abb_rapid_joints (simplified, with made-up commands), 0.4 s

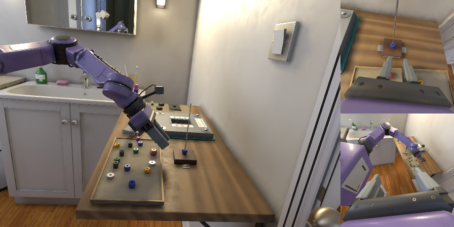R joints 125 61 99 107 131 84 -74, 365 -84 1278, -6 86 -50, 95 21 25, 94. L joints 125 67 45 101 46 58 48, 627 425 929, 65 20 -73, 30 -95 0, 30. Torso joints 684. Camera 820 -151 1216, -29 91 -31, 94 33 9
T_ROB_R: MoveAbsJ [124.6,60.7,99.4,107.3,131.1,83.5,-74.0], v10, fine, tool0;
T_ROB_R: g_MoveTo 94.0;
T_ROB_L: MoveAbsJ [125.3,67.4,44.8,101.1,46.0,57.7,48.2], v10, fine, tool0;
T_ROB_L: g_MoveTo 29.5;
Set_torso [683.8];

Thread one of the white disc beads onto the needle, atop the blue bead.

T_ROB_R: MoveAbsJ [124.7,60.7,99.4,107.4,131.1,83.5,-73.9], v10, fine, tool0;
T_ROB_L: MoveAbsJ [124.6,65.0,44.9,107.2,41.6,60.2,55.2], v150, fine, tool0;
